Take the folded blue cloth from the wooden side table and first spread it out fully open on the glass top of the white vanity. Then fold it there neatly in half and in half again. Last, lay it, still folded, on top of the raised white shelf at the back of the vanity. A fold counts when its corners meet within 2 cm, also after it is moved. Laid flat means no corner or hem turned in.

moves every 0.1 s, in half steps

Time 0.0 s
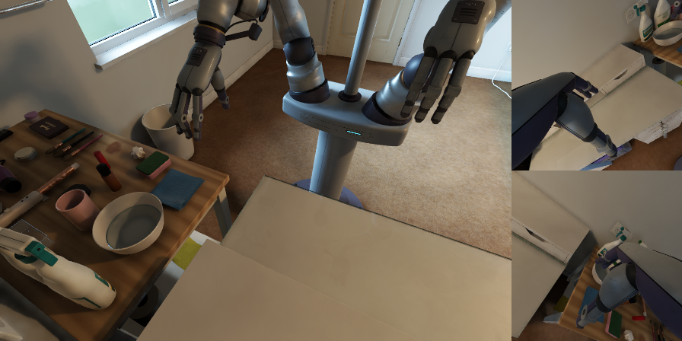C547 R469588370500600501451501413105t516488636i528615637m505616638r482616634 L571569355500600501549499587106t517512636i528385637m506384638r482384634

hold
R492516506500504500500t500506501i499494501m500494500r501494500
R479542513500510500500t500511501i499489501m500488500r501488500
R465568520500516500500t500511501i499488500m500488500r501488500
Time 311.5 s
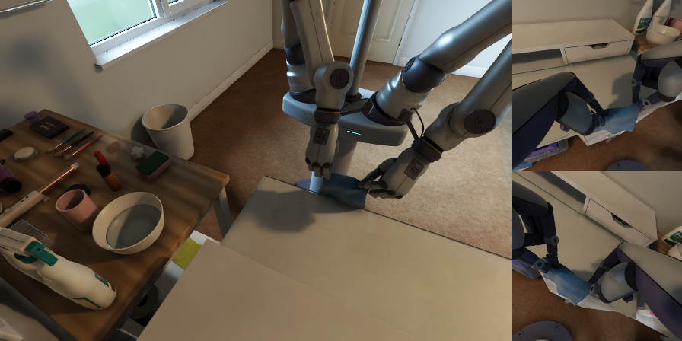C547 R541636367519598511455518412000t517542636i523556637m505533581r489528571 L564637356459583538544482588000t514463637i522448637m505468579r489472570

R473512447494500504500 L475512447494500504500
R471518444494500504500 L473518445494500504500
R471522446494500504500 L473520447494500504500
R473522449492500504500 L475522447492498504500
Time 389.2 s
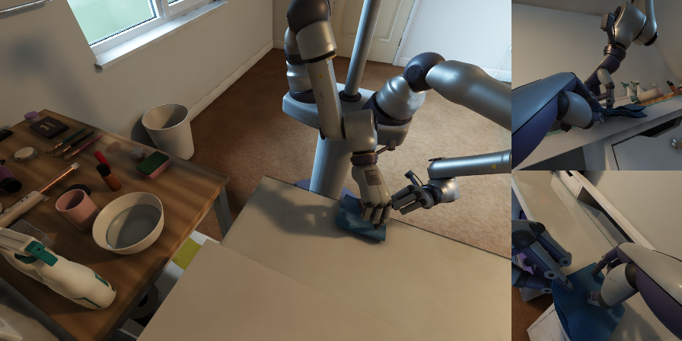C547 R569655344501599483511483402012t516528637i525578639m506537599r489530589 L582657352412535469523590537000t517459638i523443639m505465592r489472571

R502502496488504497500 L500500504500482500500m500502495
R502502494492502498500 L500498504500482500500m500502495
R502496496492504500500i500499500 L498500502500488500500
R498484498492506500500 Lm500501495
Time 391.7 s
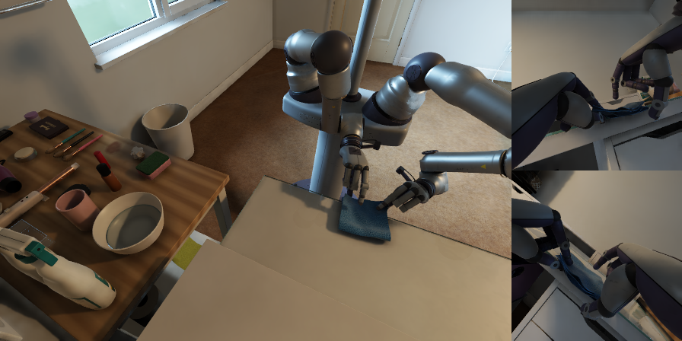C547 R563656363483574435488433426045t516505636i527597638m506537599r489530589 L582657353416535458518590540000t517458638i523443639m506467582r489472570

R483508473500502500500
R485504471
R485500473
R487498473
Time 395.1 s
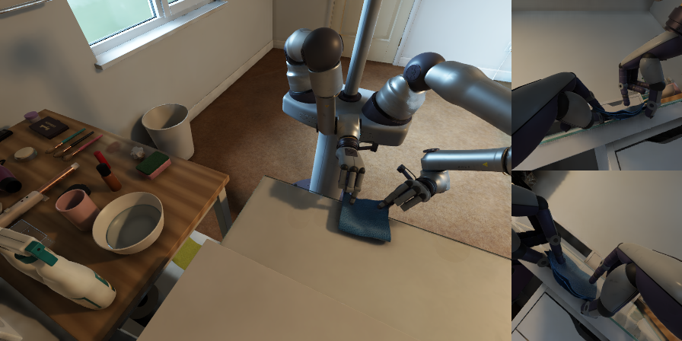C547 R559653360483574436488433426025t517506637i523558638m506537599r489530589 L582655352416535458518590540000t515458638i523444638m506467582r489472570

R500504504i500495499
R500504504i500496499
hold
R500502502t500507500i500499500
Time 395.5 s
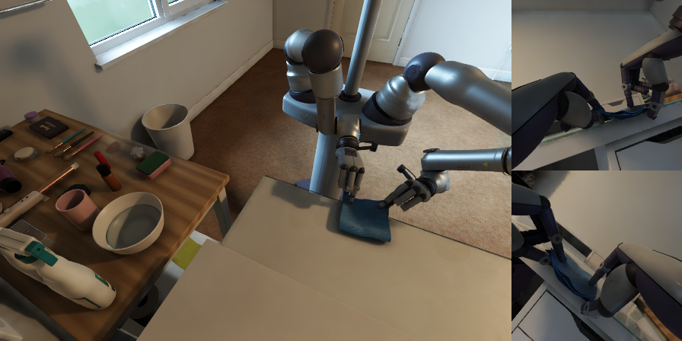C547 R559654360483574435488433426022t517506637i523553637m506537599r489530589 L582655352416535458518590540000t515458638i523444638m505467582r489472570

Rt500517499i499491496m500499497r500500497
Rt500508500i500499500m500499500r500501500
Rt500507500m500500501
Rt500507501r500500501
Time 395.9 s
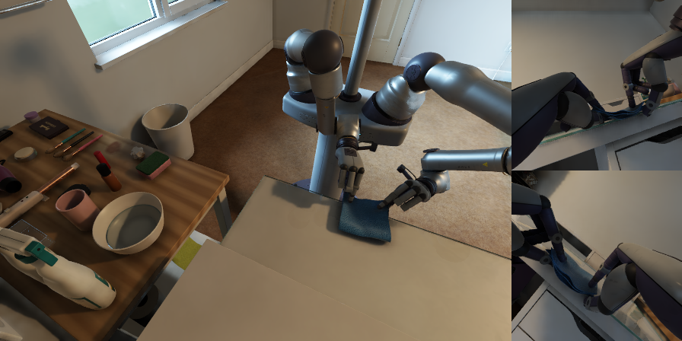C547 R559654361483574435488433426009t517517636i522551637m506536598r489531588 L582655352416535458518590540000t515458638i523444638m505467582r489472570

Rt500508500
Rt500509500
Rt500509500
Rt500508500
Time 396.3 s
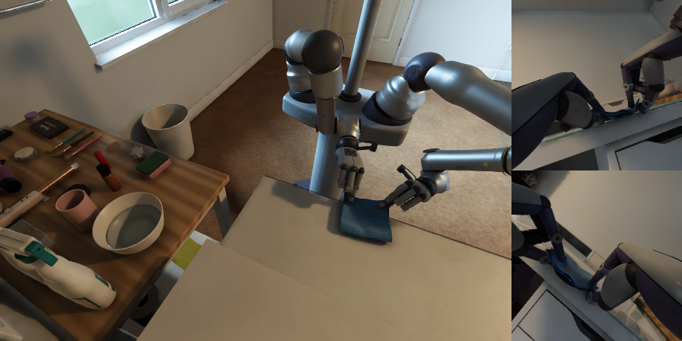C547 R559654361483574435488433426000t517528637i522552637m505536599r489531588 L582655352416535458518590540000t514458638i523444638m505467582r489472570

Rt500507500
Rt500507500
Rt500507500
Rt500507500
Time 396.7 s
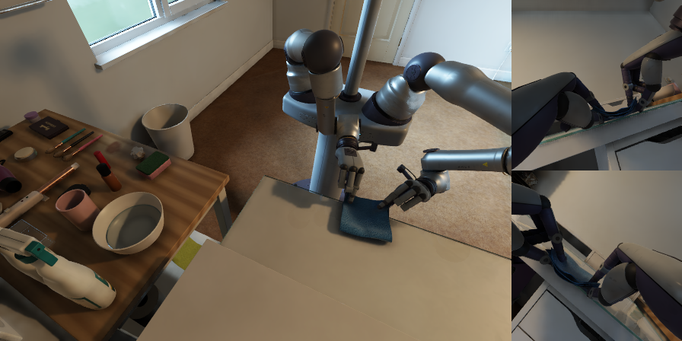C547 R559654361483574435488433426000t517535637i523553638m505536599r489531588 L582655352416535458518590540000t514458638i523444638m505467582r489472570

Rt500508499
Rt500509499
Rt500507498i500497499m500500499
Rt501518494i499485493m500498496r500499497
Rt502528489i498474487m500498495r500498495
Rt503534486i497468482m500498495r500499495
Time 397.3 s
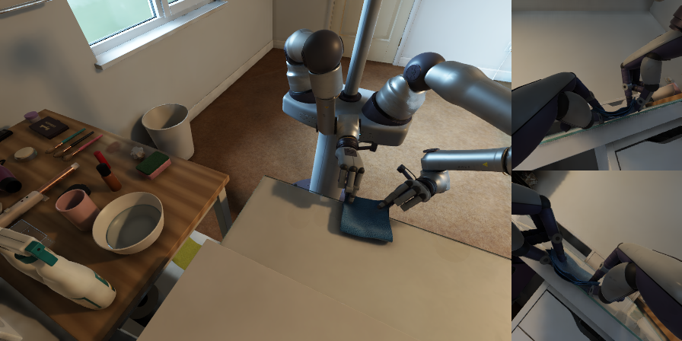C547 R559654361483574435488433426000t517538637i523555638m505536597r489530585 L582655352416535458518590540000t514458638i523444638m505467582r489472570

Rm500498495r500499495
Rm500498495r500499495
Rm500498495r500499495
R500494496m500498495r500499495 L498494494
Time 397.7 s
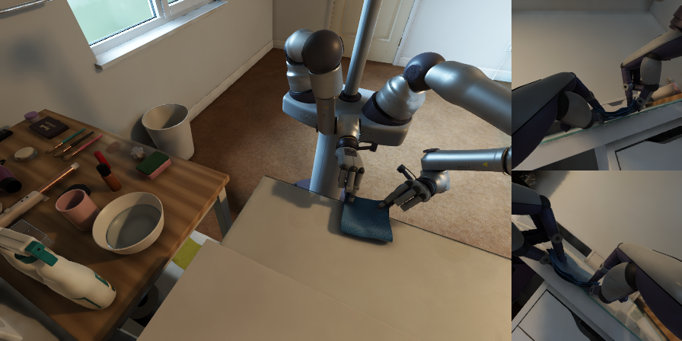C547 R559654361483574435488433426000t517538638i523554638m506535594r489528579 L582655352416535458518590540000t514458638i523444638m505467582r489472570

R497478486500504500500m500498495r500499495 L493480480504506498500
R493464476500506500500m500498495r500499495 L490466467506512496500
R491456472500508500500m500498495r500500495 L486460461508514494500
R488454469500508500500m500498495 L486458459508514496500
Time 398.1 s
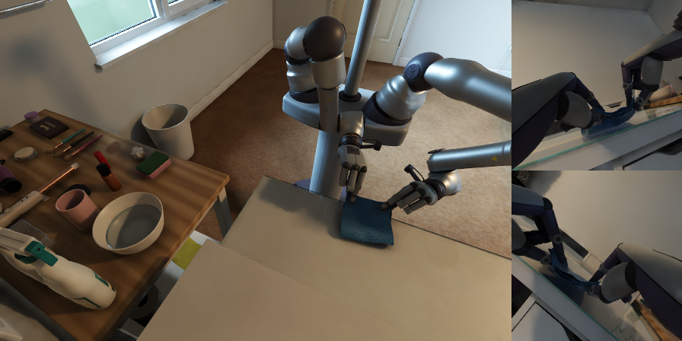C547 R558647356480574436485433427000t517538638i523554638m506534591r489527572 L580649346414539466523588542000t513458638i523444638m506467582r489472570

R486448467498508500500m500499495 L482452459508512496500
R482444467496510500500m500499495 L478446457508510496500
R478442469494512500500m500499495 L474440459508510496500
R474438467494512500500m500499495 L470436458508508496500
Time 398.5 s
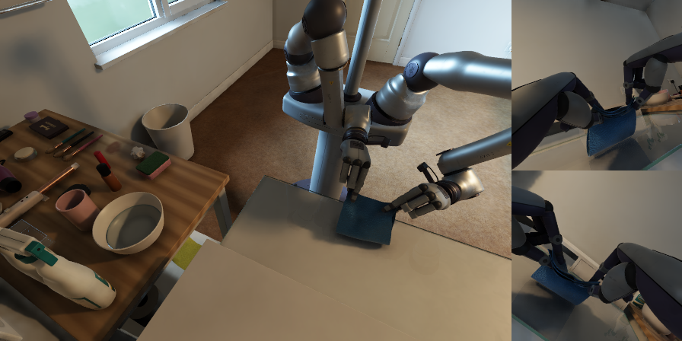C547 R554635349475573436479431430000t516538638i523554638m505534587r489528571 L575637337412543477529584545000t513458638i523444638m506467582r489472570

R472438467494510500500m500499495 L470436458506506496500
R468436464494510500500m500499495 L466434456506506496500
R462436462494508500500m500499495 L460432456506502496500
R454436460494506500500m500499495 L454430458
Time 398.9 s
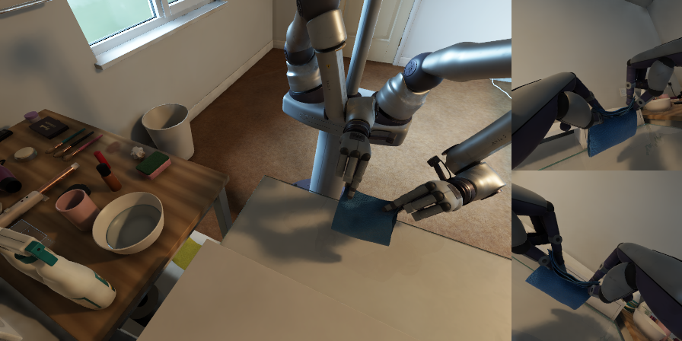C547 R546621341471570435474429435000t516539637i523554638m505533583r489528571 L567623328413546484534581548000t513458638i523444638m506467582r489472570

R450438461494506500500 L450432459502496498500
R454440464494506502500 L450434461504496498500
R463452472494504502500 L459446470502496498500
R475468481496502500500 L473464479500496498500
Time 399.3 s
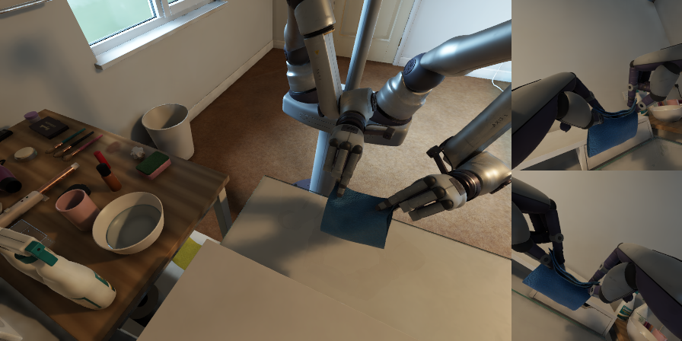C547 R537609333468567433472426439000t515539637i523554638m505532581r489528571 L557609320414548483534579550000t513457638i523444638m505467582r489472570

R487484489t505533486 L487482489
hold
L500500500
hold
hold
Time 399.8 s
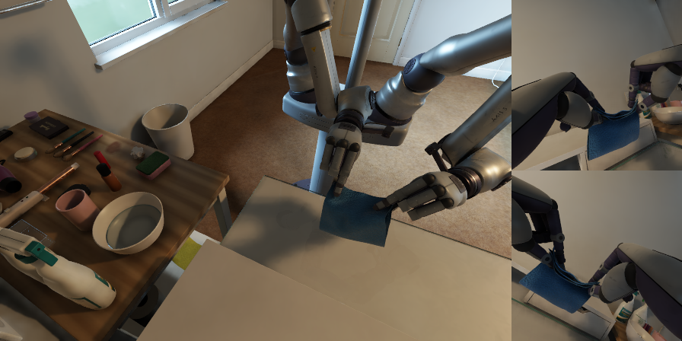C547 R535607331468567433471426440000t515539637i523554638m505532581r489528571 L555607318414548482534579551000t512457638i523445638m506467582r489472570

hold
hold
R498500500
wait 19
R481498481498502500500 L481498479
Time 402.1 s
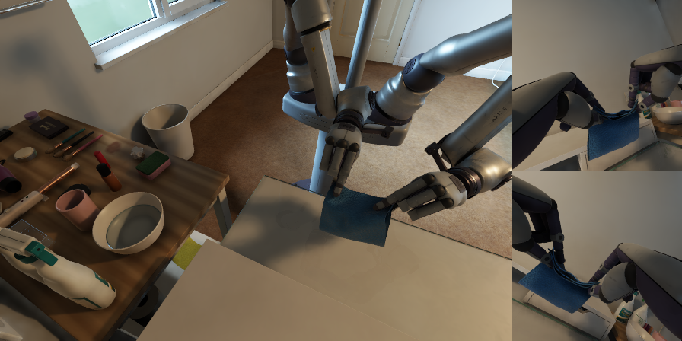C547 R535607331468567433471426440000t515539637i523554638m505532581r489528571 L555607318414548482534579551000t512457638i523445638m505467582r489472570

R460494460 L460494458
R443492443498502500500 L443492441
R433490433496502502500 L433490431
R428492426494504500500 L428490426
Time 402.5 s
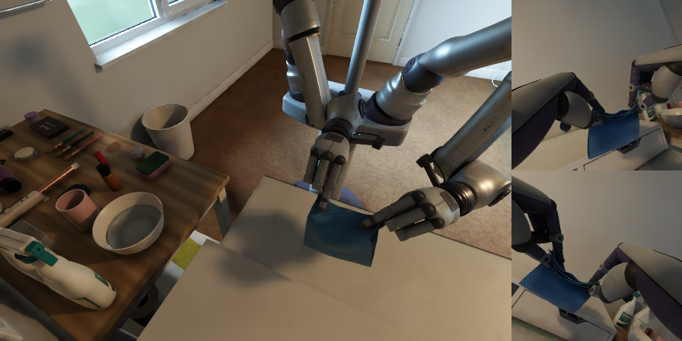C547 R523605319466565432470424442000t515539637i523554638m506532581r489528571 L543606306414548483534579551000t512457638i523445638m506467582r489472570

R430490426494502500500 L432490426
R430492424494502500500 L432492422
R434494425494502502500 L436494425
R440500423494502502500 L440498421
